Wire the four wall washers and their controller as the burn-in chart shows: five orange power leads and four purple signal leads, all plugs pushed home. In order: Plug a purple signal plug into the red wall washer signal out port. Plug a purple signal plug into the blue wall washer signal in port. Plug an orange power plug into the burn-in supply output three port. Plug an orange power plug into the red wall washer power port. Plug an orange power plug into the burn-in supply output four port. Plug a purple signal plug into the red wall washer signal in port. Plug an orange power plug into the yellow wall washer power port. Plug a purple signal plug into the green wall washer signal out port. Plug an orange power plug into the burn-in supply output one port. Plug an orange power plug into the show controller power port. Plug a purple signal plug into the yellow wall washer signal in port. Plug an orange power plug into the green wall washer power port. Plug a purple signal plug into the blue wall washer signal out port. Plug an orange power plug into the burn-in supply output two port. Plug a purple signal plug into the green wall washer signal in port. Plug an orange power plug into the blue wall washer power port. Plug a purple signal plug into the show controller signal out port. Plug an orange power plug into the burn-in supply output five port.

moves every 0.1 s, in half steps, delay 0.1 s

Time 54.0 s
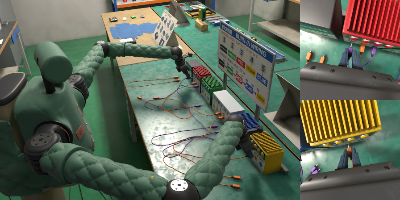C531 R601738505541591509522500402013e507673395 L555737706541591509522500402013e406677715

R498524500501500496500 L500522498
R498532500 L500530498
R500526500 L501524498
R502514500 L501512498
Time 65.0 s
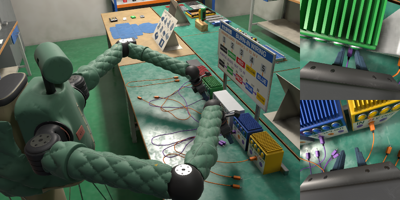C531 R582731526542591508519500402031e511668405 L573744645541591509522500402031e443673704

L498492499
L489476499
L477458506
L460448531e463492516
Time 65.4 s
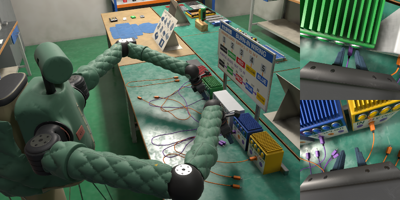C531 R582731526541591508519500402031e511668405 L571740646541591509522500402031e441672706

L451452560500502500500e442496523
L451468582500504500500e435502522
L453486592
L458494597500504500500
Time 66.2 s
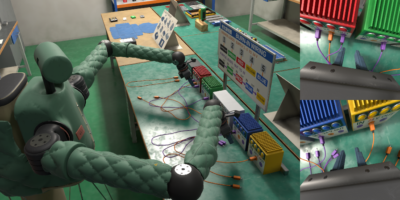C531 R582731526542591508519500402031e511668405 L554734681542591507517499401031e410676714

L458498597502502500500
L458498597500504500500
L458496597500504500500
L460498595
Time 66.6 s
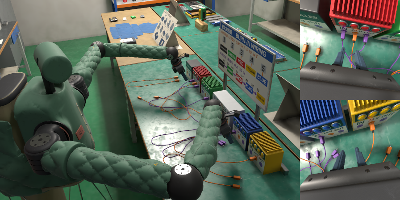C531 R582731526542591508519499402031e511668405 L546734702542591506515500401031e397678716

L459502593500502500500
L461508590500502500500
L465514581500504500500
L472516563e491508498
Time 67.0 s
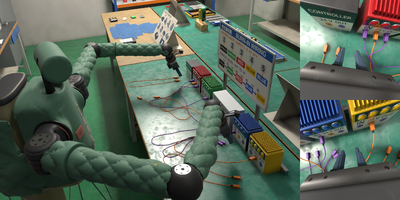C531 R582731526542591508519500402031e511668405 L538736720542591505513499401031e388679716

L482514542e500508498
L489508521e506506499
hold
hold
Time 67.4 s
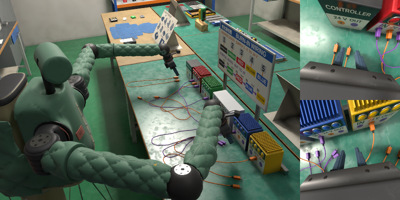C531 R582731526542591508519499402031e511668405 L536739726542591505512499401031e386680716

hold
L498494499
hold
L498494499
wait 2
L498510499502504500500
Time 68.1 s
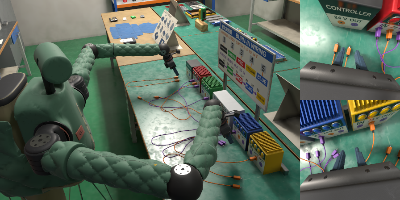C531 R582731526542591508519499402031e511668405 L536739726542591505512500401031e386680716

L498526499502506500500
L498542499500508500500
L498548499500508500500
L498542499
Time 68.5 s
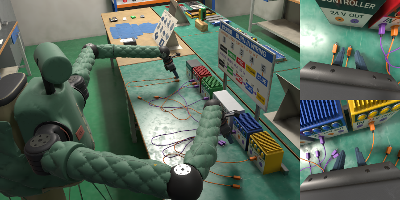C531 R582731526542591508519499402031e511668405 L536747726542591503507500400031e386680716

L498532499
L498518499
L498508499
hold
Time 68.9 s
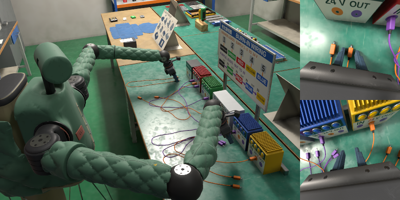C531 R582731526542591508519499402031e511668405 L536752726542591503507500400031e387680716

hold
L498496499500500500469
hold
hold
hold
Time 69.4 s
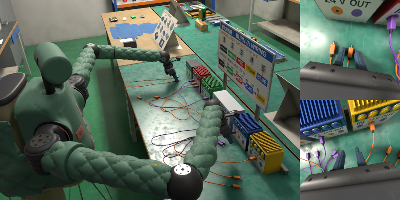C531 R582731526542591508519499402031e511668405 L536752726542591503507500400013e387680716

hold
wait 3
L497470497
L496446491
L502424467500498500500
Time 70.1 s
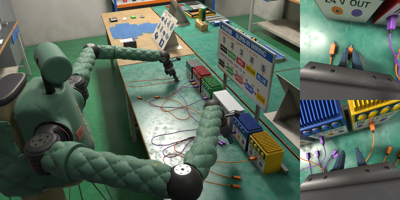C531 R582731526542591508519499402031e511668405 L536749726542591503507500400013e386680716

L509426438500496500500
L522444414500496500500
L531468400500496500500
L533488393500496500500
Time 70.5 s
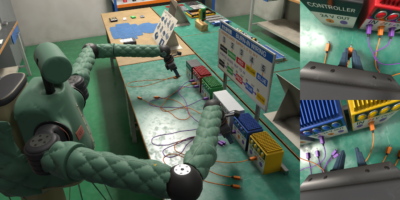C531 R582731526542591508519500402031e511668405 L539737713542591504509500400013e390679716

L534494390500496500500
L533496391500496500500
L533496391e575488494
Re503502512 L533496391500496500500e576484491
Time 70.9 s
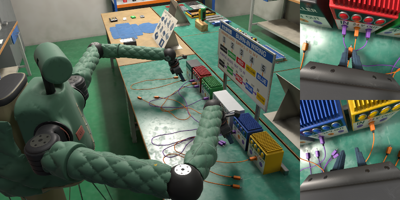C531 R582731526542591508519499402031e511668405 L546737692542591506512501401013e400678716

L534496390e581484488
L533496393498496500500e585486485
L534496390500496500500
L533496393500496500500
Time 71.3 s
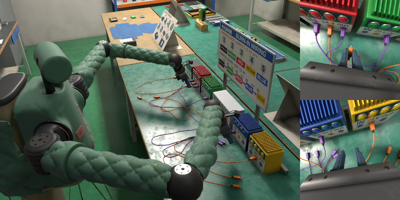C531 R582731526542591508519500402031e511668405 L553737670541591506515500401013e415675713

L533496391500496500500
L533496391500496498500
L533496393500496498500e599486467
L533496393500496500500e604484462
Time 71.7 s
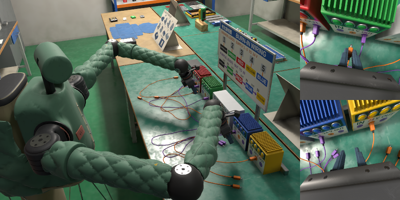C531 R582731526542591508519499402031e511668405 L560737648542591508518500402013e432673709

L535494394500496500500e603482458
L538498404500496500500e600486454
L541498416
L541496442500498500500
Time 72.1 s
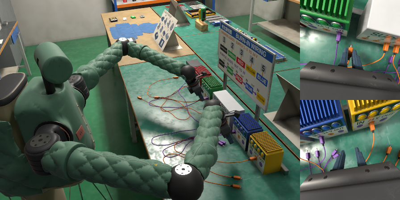C531 R582731526542591508519499402031e511668405 L568737628541591509521500402013e450669701

L535498468
L522498488
hold
hold
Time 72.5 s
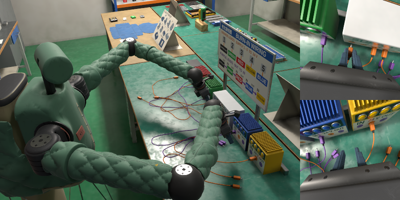C531 R582731526542591508519499402031e511668405 L575738622541591509522500402013e456669698

hold
hold
L500496498
L500498498
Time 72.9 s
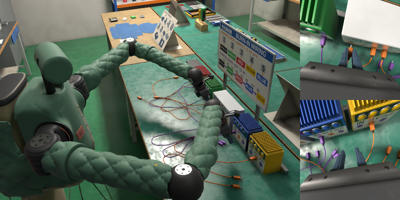C531 R582731526542591508519499402031e511668405 L575737621541591509521500402013e456669698

hold
hold
hold
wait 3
L498510499
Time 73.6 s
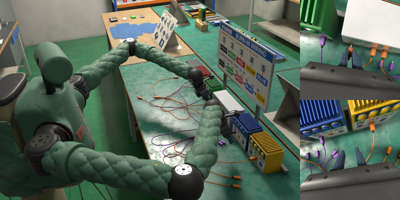C531 R582731526542591508519499402031e511668405 L575738622541591509521500402013e456669698

L498522499
L498528499
L500520500500498498500
L502512500
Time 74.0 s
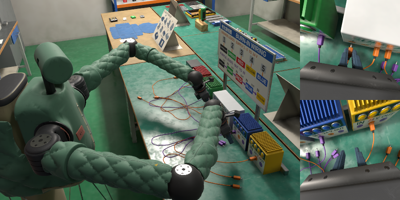C531 R582731526542591508519499402031e511668405 L575743622541591509522500402013e457671697

L504504499
L508500500
L513498501
L515496502
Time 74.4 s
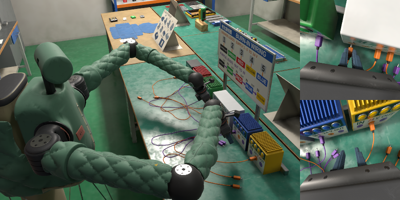C531 R582731526542591508519499402031e511668405 L577744622541591509522500402013e458672697

L517496504e523498486
L519496503e521494486
L522496505e521496486
Le516504490
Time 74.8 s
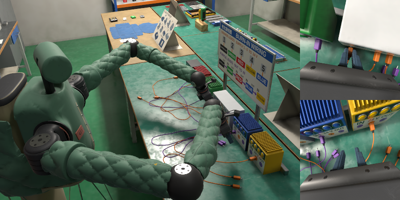C531 R581731526542591508519499402031e512668405 L579744622541591509522500402013e460671695

hold
hold
hold
L502496501
L496496499
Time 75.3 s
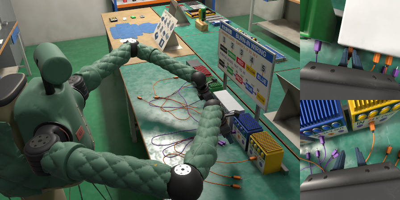C531 R582731526542591508519499402031e512668405 L579744622540591509522500402013e460670695

hold
L495496497
hold
hold
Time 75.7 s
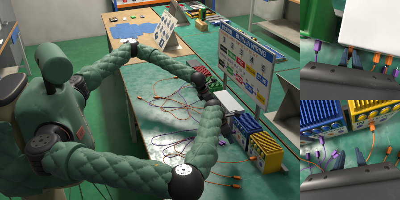C531 R582731526542591508519499402031e511668405 L579744622542590510522500403013e459671696

L495496497500502500518
hold
hold
hold
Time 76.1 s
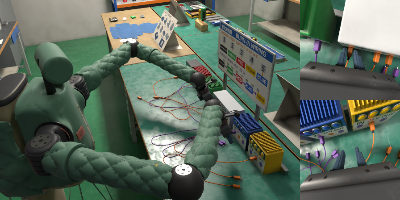C531 R582731526542591508519499402031e511668405 L579744622542590509522500402031e459671696

L496492501
R499498502502506500500 L488476501
R497498505502512500500 L477456508
R494496510500520500500 L463448534
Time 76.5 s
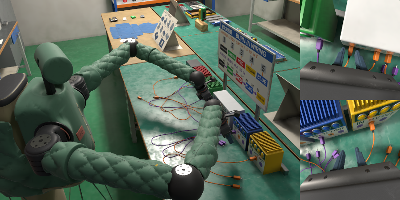C531 R582731527542591507515500401031e512668406 L576740623542590509522500402031e456670698

R493494512500526500500 L454454563
R493496514500528500500 L454470588e429500536
R495498512500528500500 L459482599500502500500
R495498512500528500500 L463492600
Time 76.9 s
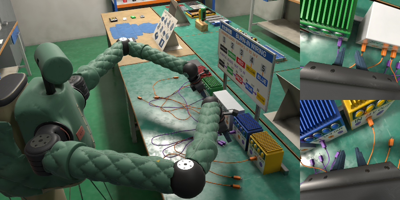C531 R581731530542591499497500400031e514668412 L568734639542590509521500402031e441670705

R495498512500530500500e515498542 L464496602500502502500
R495496512500528500500e516500546 L465496599
R493496514500528500500e516506548 L464496602500502500500
R493498512500528500500e516512548 L463496600
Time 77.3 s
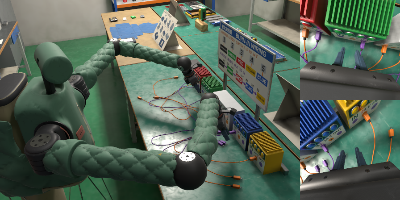C531 R580731533541591490476500403031e517667419 L561734661542591508520500402031e424673711

R493496512500528500500e513504544 L465496599502502500500
R495496512500528500500 L465496599502502500500
R495498514500528500500 L464496602500502500500
R495498514500528500500 L465494599500502500500
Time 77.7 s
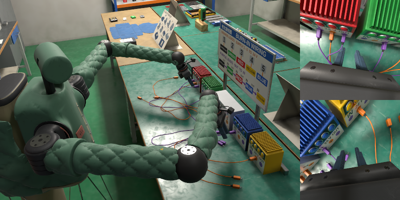C531 R579731536538591482457500410031e519667426 L554734682542590507518500402031e409676715

R495498512500528500500 L463496600
R493498512500528498500 L464496602500502500500
R495496512500528498500 L465496599500502500500
R493496512500528500500 L463496600
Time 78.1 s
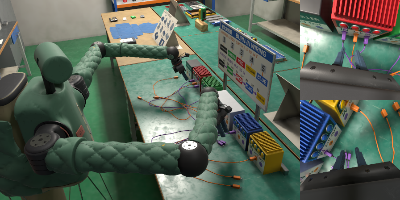C531 R578731539534591475440500420031e520668432 L547734703542591507516500401031e398678716

R495496512500528500500e510508547 L463496600502502500500
R493496512500528500500e507506546 L463500600e478504501
R493496512500526500500e507508546 L465502597500502500500e483506498
R495500512500526500500e506514542 L466510595e487510499
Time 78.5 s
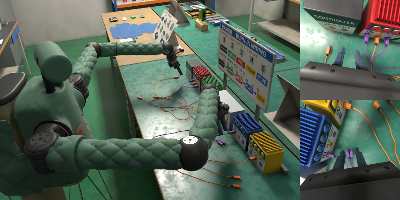C531 R577731541528591468426500433031e521669439 L540735723542591506515500401031e390679716

R495496514500524500500 L472510585e495504497
R493498514500516500500 L477516564502502500500e504504499
R493496514500508500500 L482512544
R494496510 L489506521
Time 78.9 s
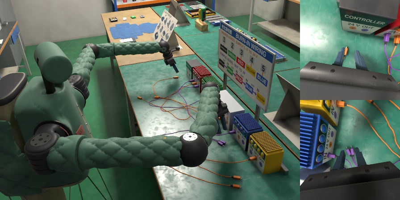C531 R577731545524591465418500443031e522669444 L535738738542591506514500401031e386681716

hold
L498496499
hold
L498498499
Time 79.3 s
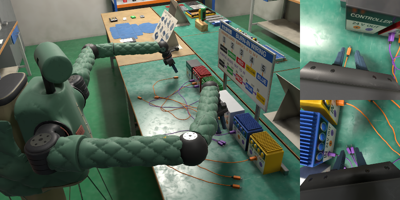C531 R576731545524591465418500443031e522669444 L535739739542591506514500401031e386681716

L500510498500504500500
L498526499500508500500
L498540499500510500500
L496548499500510500500
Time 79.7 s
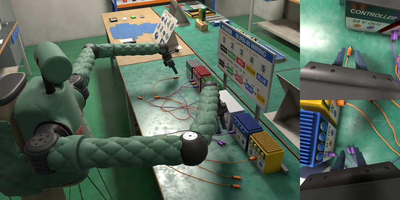C531 R576731545524591465418500443031e522669444 L535744739542591504509500400031e386681716

L496542499
L496530499500502500500
L497516497
L499508496
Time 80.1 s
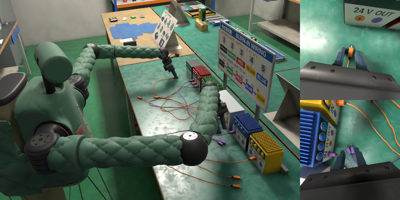C531 R576731545524591465418500443031e522669444 L534752739542591503507500400031e387681716

hold
hold
L498496499500500500469
hold
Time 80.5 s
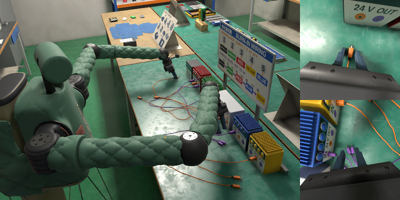C531 R576731545524591465418500443031e522669444 L535752739542591503507500400025e387681716

hold
hold
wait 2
L495474497
L495450497
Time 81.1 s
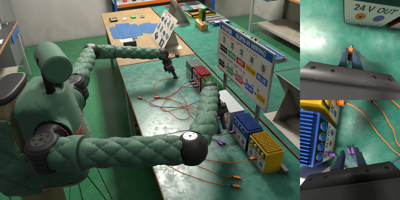C531 R576731545524591465418500443031e522669444 L535752739542591503507500400013e387681716

L503426495500492500500
L517420494500482500500
L541442492500478500500
L562474491500480500500
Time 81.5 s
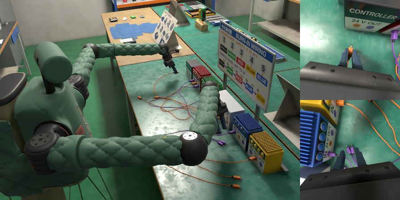C531 R576731545524591465418500443031e522669444 L537739739542591506514500401013e389680716

L563496495500488500500
L544500501
L519496503
hold
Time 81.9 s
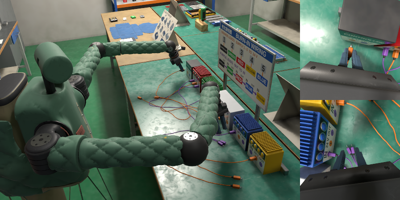C531 R577731546524591465418500443031e522669445 L548738739541591509522500402013e399678716

hold
hold
hold
hold
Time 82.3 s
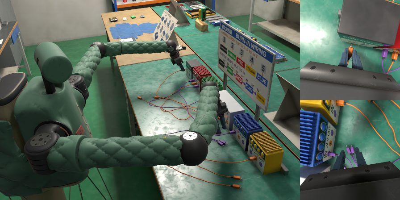C531 R576731545524591465418500443031e522669444 L548738739541591509522500402013e399678716

hold
hold
R498496499
hold
L500496498
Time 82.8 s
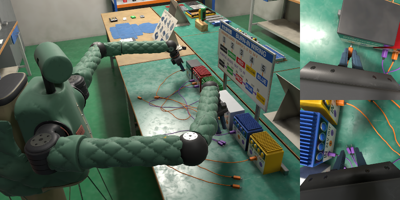C531 R576731545524591465418500443031e522669444 L548738739541591509522500402013e399678716

hold
L500498498
L498508499
L499520496
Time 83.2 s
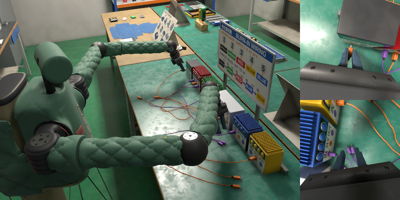C531 R576731545524591465418500443031e522669444 L548739739541591509522500402013e400678716

L500526498
L500522498500498502500
L502514500
L506504499
